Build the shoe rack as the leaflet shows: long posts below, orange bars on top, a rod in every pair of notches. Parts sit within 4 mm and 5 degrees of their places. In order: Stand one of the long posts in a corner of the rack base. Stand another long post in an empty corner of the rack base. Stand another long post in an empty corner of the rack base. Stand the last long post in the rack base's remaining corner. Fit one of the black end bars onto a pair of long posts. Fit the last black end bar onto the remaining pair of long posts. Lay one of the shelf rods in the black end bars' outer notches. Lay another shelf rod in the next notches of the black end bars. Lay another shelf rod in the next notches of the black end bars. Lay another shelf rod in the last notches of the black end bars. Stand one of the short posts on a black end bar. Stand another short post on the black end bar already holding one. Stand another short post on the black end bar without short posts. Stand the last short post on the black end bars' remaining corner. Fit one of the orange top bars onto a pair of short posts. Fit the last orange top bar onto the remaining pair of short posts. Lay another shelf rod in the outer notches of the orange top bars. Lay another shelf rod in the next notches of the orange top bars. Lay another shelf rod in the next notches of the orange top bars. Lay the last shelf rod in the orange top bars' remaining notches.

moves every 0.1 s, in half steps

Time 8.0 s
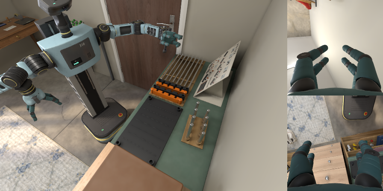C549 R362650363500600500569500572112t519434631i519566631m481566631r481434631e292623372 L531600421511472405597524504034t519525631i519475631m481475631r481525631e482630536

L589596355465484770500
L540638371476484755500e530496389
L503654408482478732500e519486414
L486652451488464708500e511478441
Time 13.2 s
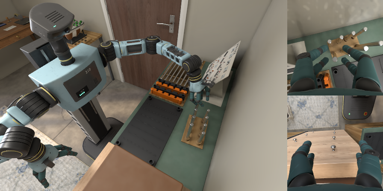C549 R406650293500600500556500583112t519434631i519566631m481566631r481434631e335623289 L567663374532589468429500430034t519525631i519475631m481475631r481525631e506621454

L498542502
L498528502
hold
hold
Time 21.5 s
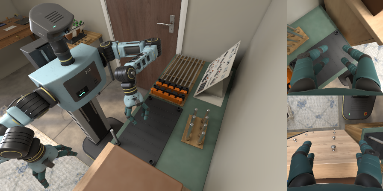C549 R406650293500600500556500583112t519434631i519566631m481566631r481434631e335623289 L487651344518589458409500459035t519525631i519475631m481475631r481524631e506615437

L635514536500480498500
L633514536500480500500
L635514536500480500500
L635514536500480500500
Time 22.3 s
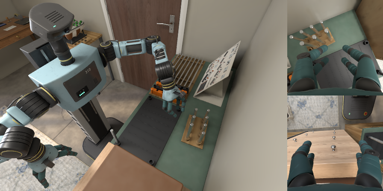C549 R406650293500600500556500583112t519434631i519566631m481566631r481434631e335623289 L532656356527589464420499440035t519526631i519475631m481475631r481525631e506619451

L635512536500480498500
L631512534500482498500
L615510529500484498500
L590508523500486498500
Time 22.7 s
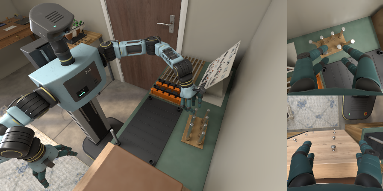C549 R406650293500600500556500583112t519434631i519566631m481566631r481434631e335623289 L554659361530589467427499432035t519525631i519475631m481475631r481525631e506620449

L555504514
hold
hold
hold
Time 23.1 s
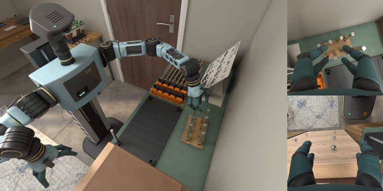C549 R406650293500600500556500583112t519434631i519566631m481566631r481434631e335623289 L562659363532589468429500429035t519526631i519475631m481475631r481525631e506620447

hold
hold
hold
L496498500
hold
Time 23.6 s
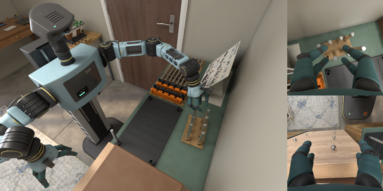C549 R406650293500600500556500583112t519434631i519566631m481566631r481434631e335623289 L561659363532589468429500429035t519526631i519475631m481475631r481525631e506620447

hold
hold
L500514500
L500528500
L500536500
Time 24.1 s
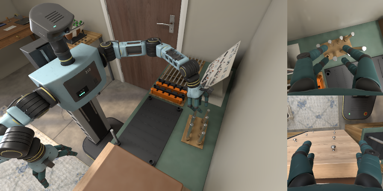C549 R406650293500600500556500583112t519434631i519566631m481566631r481434631e335623289 L561661362532589468429500429035t519526631i519475631m481475631r481525631e506621447

L498534502
L498532502
L498530502
hold
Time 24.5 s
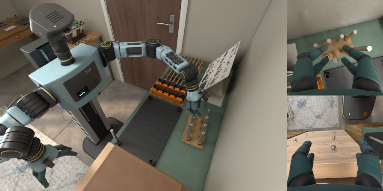C549 R406650293500600500556500583112t519434631i519566631m481566631r481434631e335623289 L561667362532589468429500429035t519526631i519475631m481475631r481525631e506623447

L498510502
hold
hold
hold
Lt500497500i500503500m500508500r500492500
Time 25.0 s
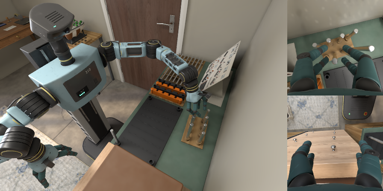C549 R406650293500600500556500583112t519434631i519566631m481566631r481434631e335623289 L561668362532589468429500429035t519526631i519475631m481475631r481525631e506624447

Lm500515497r500484497
Lm500518494r500482494
Lm500518493r500482493
Lm500517492r500483492
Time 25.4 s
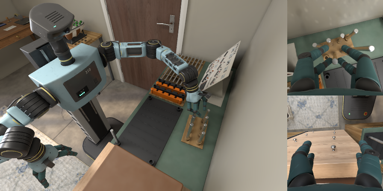C549 R406650293500600500556500583112t519434631i519566631m481566631r481434631e335623289 L561668362532589468429500429029t519523631i519477631m481486629r481514629e506624447

Lr500483492
hold
hold
hold
L500472502
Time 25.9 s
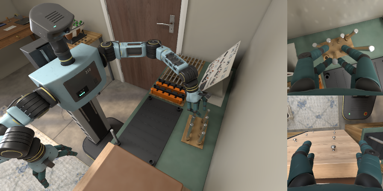C549 R406650293500600500556500583112t519434631i519566631m481566631r481434631e335623289 L561668362532589468429500429029t519523631i519477631m481486629r481513629e506624447

L498446504e502474498
L487416511500508500500
L474404522500516500500
L457426539500530500500
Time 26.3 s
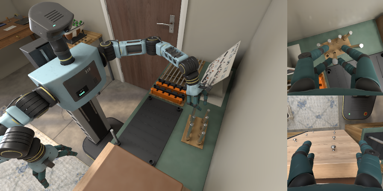C549 R406650293500600500555500583112t519434631i519566631m481566631r481434631e335623289 L559655364531589466426500433029t519523631i519477631m481486629r481513629e506619449

L444458554500538500500
L435488563500546500500
L431502566500548502500
L429506566500550502500
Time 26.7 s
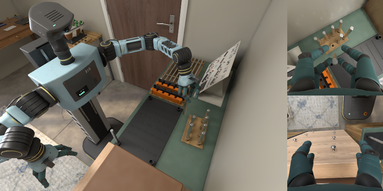C549 R406650293500600500556500583112t519434631i519566631m481566631r481434631e335623289 L548653374522589459411501454029t519523631i519477631m481486629r481513629e504620462

L429508566502550502500
L427510566502550502500
L427510566502550502500
L429510566500550502500
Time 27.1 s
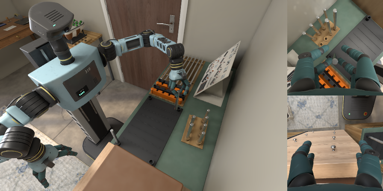C549 R406650293500600500556500583112t519434631i519566631m481566631r481434631e335623289 L536654384510589456402501480029t519522631i519477631m481486629r481513629e500621475

L429510564500550502500
L429510564500550502500
L429510564500550502500
L429510564500550502500
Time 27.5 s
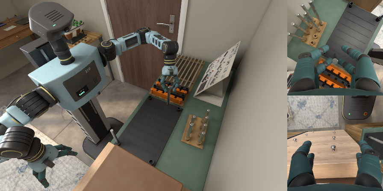C549 R406650293500600500556500583112t519434631i519566631m481566631r481434631e335623289 L526656393499589454400501505029t519522631i519477631m481486629r481513629e493622486

L429508564500550502500
L429510564502550502500
L429508564502550502500
L429510564502550502500
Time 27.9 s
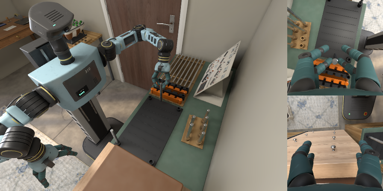C549 R406650293500600500556500583112t519434631i519566631m481566631r481434631e335623289 L514657404486589457405501532029t519522631i519477631m481486629r481513629e486620494

L429508562500550502500
L432508559500548502500e462496531
L440508551500542502500e468500527
L459506535502528502500e479502518
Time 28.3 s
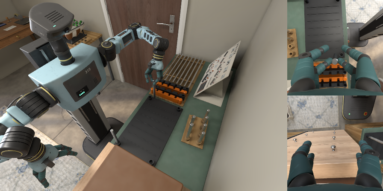C549 R406650293500600500556500583112t519434631i519566631m481566631r481434631e335623289 L503659413475589462417501556029t519522631i519477631m481486629r481513629e479619500

L479502520502516502500e490500507
Le500500502
hold
hold
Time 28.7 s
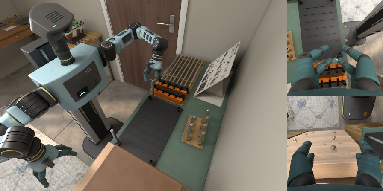C549 R406650293500600500556500583112t519434631i519566631m481566631r481434631e335623289 L500659416472589464421500562029t519522631i519477631m481486629r481513629e477619501

hold
L485500509
L473502518
L468504523
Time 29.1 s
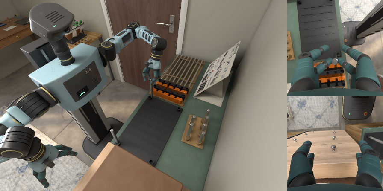C549 R406650293500600500556500583112t519434631i519566631m481566631r481434631e335623289 L498659417472589464421500562029t519522631i519477631m481486629r481513629e476619502

L471504520
L479506516
L489510509
L494516504
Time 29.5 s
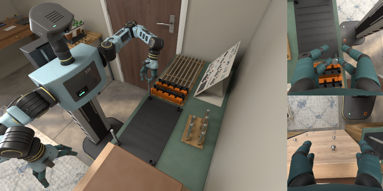C549 R406650293500600500556500583112t519434631i519566631m481566631r481434631e335623289 L495661420472589464421500562029t519522631i519477631m481486629r481513629e472618505

L496520502
L496524502
L498526502e498508504
L498530502
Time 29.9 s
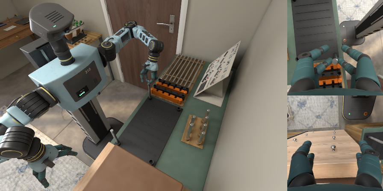C549 R406650293500600500556500583112t519434631i519566631m481566631r481434631e335623289 L495665420472589464421500562029t519522631i519477631m481486629r481513629e471618505

L498528500
L498522500
L498514500
hold
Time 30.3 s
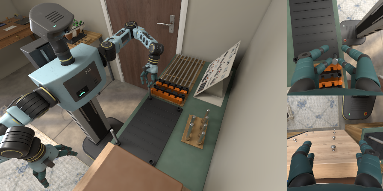C549 R406650293500600500556500583112t519434631i519566631m481566631r481434631e335623289 L495669420472589464421500562029t519522631i519477631m481487629r481513629e471619505

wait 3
Lm500508497r500492497
L498498502m500500501r500500501
L498474500t500502500i500498500m500498500r500502500
L502444498498498500500t500503500i500497500m500497500r500503500
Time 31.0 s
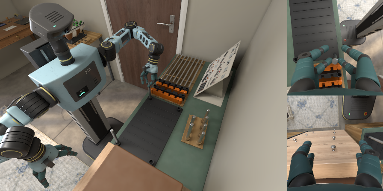C549 R406650293500600500556500583112t519434631i519566631m481566631r481434631e335623289 L495668420472589465421500562029t519523631i519477631m481485630r481515630e471619505

L517416481494488500500i500498500
L533408463488478501500
L550428442484468501500m500494501r500506501
L563458429480462502500m500493501r500507501
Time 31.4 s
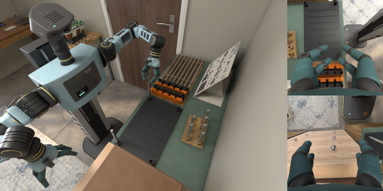C549 R406650293500600500556500583112t519434631i519566631m481566631r481434631e335623289 L499654415476587458416503554034t519525631i519475631m481482629r481517629e475619503

L570486420478458500500m500494502r500507502
L572500418476456500500m500496501r500505501
L572506418474454500500r500503501
L572508418474454500500m500498500
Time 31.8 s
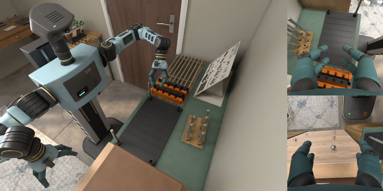C549 R406650293500600500556500583112t519434631i519566631m481566631r481434631e335623289 L511653401487581443405507532034t519526631i519475631m481476631r481524631e482620498

L572508418476454500500
L572508418476454500500
L572508418476452498500
L572510416476452498500e539508461
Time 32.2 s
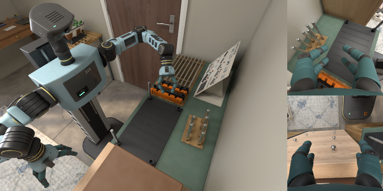C549 R406650293500600500556500583112t519434631i519566631m481566631r481434631e335623289 L524655387503573432400508505034t519526631i519475631m481475631r481525631e488622492

L572508416474454498500
L572508416474454498500
L572508416474454498500
L570508416476454500500
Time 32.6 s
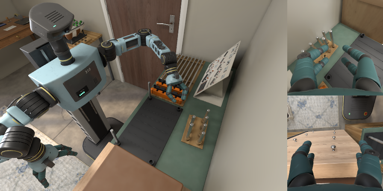C549 R406650293500600500556500583112t519434631i519566631m481566631r481434631e335623289 L537656372521563426403507478034t519526631i519475631m481475631r481525631e495624483

L570508416476454500500
L570508418476454500500
L564508425478458498500
L555506436480464498500
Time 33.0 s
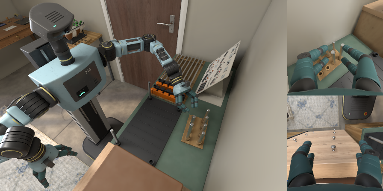C549 R406650293500600500556500583112t519434631i519566631m481566631r481434631e335623289 L549658359540554426411502454034t519526631i519475631m481475631r481525631e501628471

L535502457486476497500e516514451
L516500479492486499500
hold
hold
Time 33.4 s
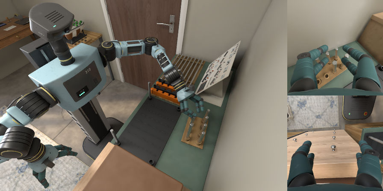C549 R406650293500600500556500583112t519434631i519566631m481566631r481434631e335623289 L554658353548550428416500445034t519526631i519475631m481475631r481525631e503630465

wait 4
L500500502
hold
hold
hold
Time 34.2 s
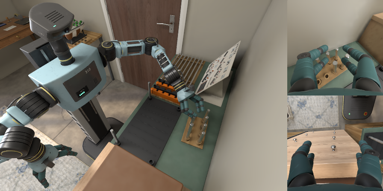C549 R406650293500600500556500583112t519434631i519566631m481566631r481434631e335623289 L554658353548550428417500445034t519526631i519475631m481475631r481525631e503630465

L500512502
L500526502
L500534502
L498534500
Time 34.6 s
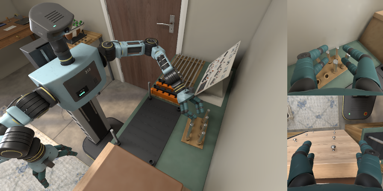C549 R406650293500600500556500583112t519434631i519566631m481566631r481434631e335623289 L554662353548550428417500445034t519526631i519475631m481475631r481525631e503631465

L498532500
L496528502
L498520502
hold
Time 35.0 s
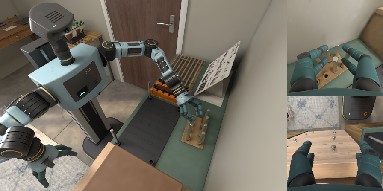C549 R406650293500600500556500583112t519434631i519566631m481566631r481434631e335623289 L554667353548550428417500445034t519526631i519475631m481475631r481525631e502633465

hold
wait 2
Lt500497500i500502500m500508502r500491501
Lm500518494r500482494
Lm500518494r500482494
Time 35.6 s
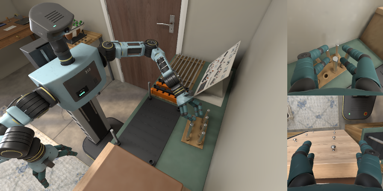C549 R406650293500600500556500583112t519434631i519566631m481566631r481434631e335623289 L554667353548550428417500445031t519523631i519476631m481481631r481518631e502633465

Lm500518493r500482493
Lm500517492r500483492
hold
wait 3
L498472502
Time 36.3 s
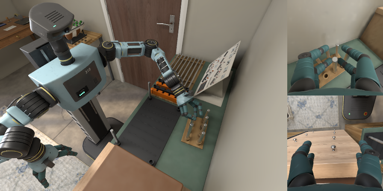C549 R406650293500600500556500583112t519434631i519566631m481566631r481434631e335623289 L554667353548550428417500445029t519523631i519477631m481486629r481513629e502633465

L498442502
L498404502
L498378502e506454500
L498362502e508446493
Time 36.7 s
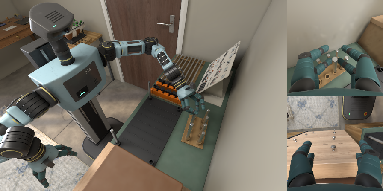C549 R406650293500600500556500583112t519434631i519566631m481566631r481434631e335623289 L554651353548550428417500445029t519523631i519477631m481486629r481513629e503629465

L496356500e507448489
Re504500500 L490356495500502500500e507450481
L477362486500504500500e508450471
L451386466500508500500
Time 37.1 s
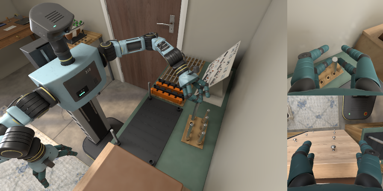C549 R406650293500600500556500583112t519434631i519566631m481566631r481434631e335623289 L552628352547550427416500446029t519523631i519477631m481486629r481513629e504620463

L426420446500512500500
L406470429500516500500
L398512422500516500500
L395542420500518498500
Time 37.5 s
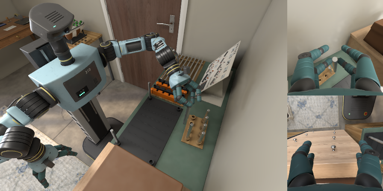C549 R406650293500600500556500583112t519434631i519566631m481566631r481434631e335623289 L540622341542550424412500452029t519523631i519477631m481486629r481513629e506617456

L398558422500518498500e506514449
L398566424500518500500
L398566424500516500500
L398568424500516500500
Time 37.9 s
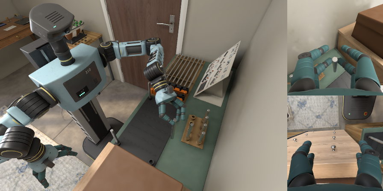C549 R406650293500600500556500583112t519434631i519566631m481566631r481434631e335624289 L521634326534550420408501461029t519523631i519477631m481486629r481513629e506620447

L400568424500516500500
L404576429500516500500e493536430
L413584437500516500500e489538435
L434592453e488544453
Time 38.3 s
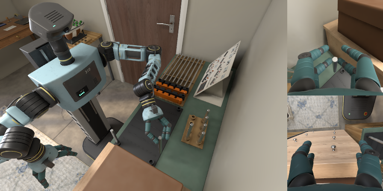C549 R406650293500600500555500583112t519434631i519566631m481566631r481434631e335623289 L505647314527551418405501470029t519523631i519477631m481486629r481513629e506626435

L458592471498508500500e490546471
L481566489
L492536499
hold
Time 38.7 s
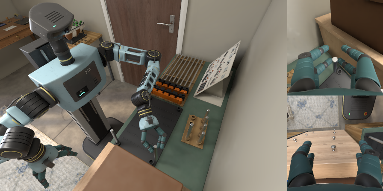C549 R406650293500600500556500583112t519434631i519566631m481566631r481434631e335623289 L501658311525550417404501472029t519523631i519477631m481486629r481513629e504632431

hold
hold
hold
L488498499
L476498496
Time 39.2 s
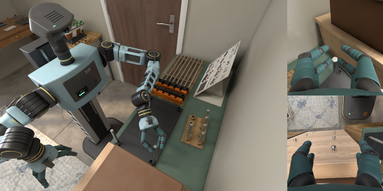C549 R406650293500600500556500583112t519434631i519566631m481566631r481434631e335623289 L501658311525550417404501472029t519523631i519477631m481486629r481513629e504632431

L465500495
L467502494
L478506498
L486508499
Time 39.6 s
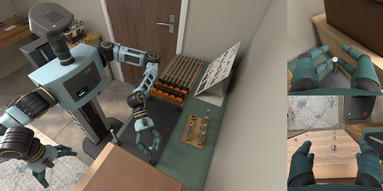C549 R406650293500600500556500583112t519434631i519566631m481566631r481434631e335623289 L496658309525550417404501472029t519523631i519477631m481486629r481513629e503634429

L492514501
L496518502
L498524502
L500528504
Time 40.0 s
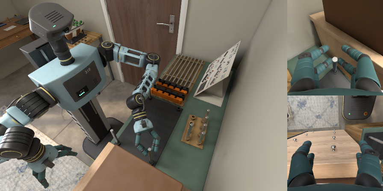C549 R406650293500600500555500583112t519434631i519566631m481566631r481434631e335623289 L495661309525550417404501472029t519523631i519477631m481486629r481513629e503636428

L500530504
L500530504e498510500
L500522502
L500514502
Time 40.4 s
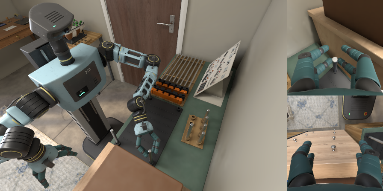C549 R406650293500600500556500583112t519434631i519566631m481566631r481434631e335623289 L495666309525550417404501472029t519523631i519477631m481486629r481513629e503638429

hold
hold
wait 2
Lm500512494r500488494
L498496502m500504498r500496498
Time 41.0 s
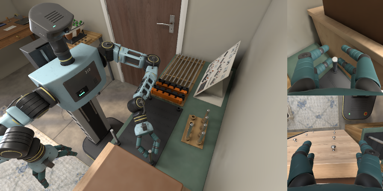C549 R406650293500600500556500583112t519434631i519566631m481566631r481434631e335623289 L495667309525550417404501472029t519523631i519477631m481486628r481513629e502638429

L500472504t500501500i500499500m500499500r500501500
L504444506t500504500i500496500m500497500r500503500
L525414518500496500500t500503500i500498500m500497500r500503500
L549408532500492500500e516446531
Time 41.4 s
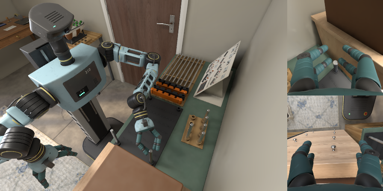C549 R406650293500600500556500583112t519434631i519566631m481566631r481434631e335623289 L497658310526550417404501471034t519526631i519475631m481483629r481516629e503635429

L578432552500486500500m500496501r500505501
L601466564500484500500m500494502r500507502
L618496573500480500500m500494502r500507502
L622512577500480500500m500495501e506496574
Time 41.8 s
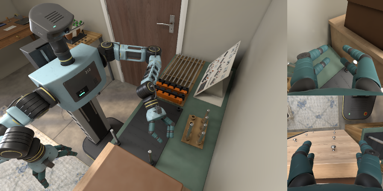C549 R406650293500600500556500583112t519434631i519566631m481566631r481434631e335623289 L511652319532550420407501464034t519526631i519475631m481479630r481522630e506630439

L622518577500480500500t500499500m500497501r500503501
L622518577500480500500
L622518577500480500500
L618518575498480500500m500499500r500501500e496498548
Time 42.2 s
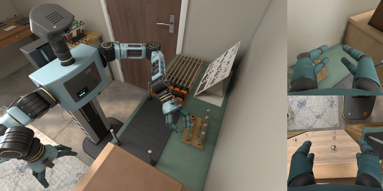C549 R406650293500600500556500583112t519434631i519566631m481566631r481434631e335624289 L535656333542550424412500452034t519525631i519475631m481476631r481524631e506630450

L603516566498482500500e495498540
L582512554500484500500
L551508534
L525502518
